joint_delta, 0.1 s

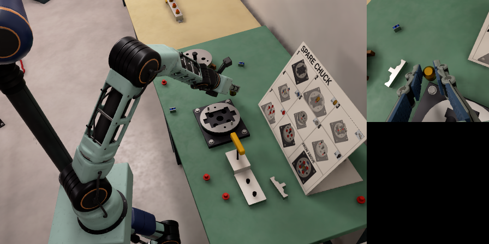R joints -31 34 17 108 43 -6 128, 487 481 83, 44 53 -73, 76 -65 -1, 25. Torso joints 329. Base. Camera 353 -500 1015, -5 66 -75, 99 -6 -12

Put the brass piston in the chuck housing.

R593440581597427478552475
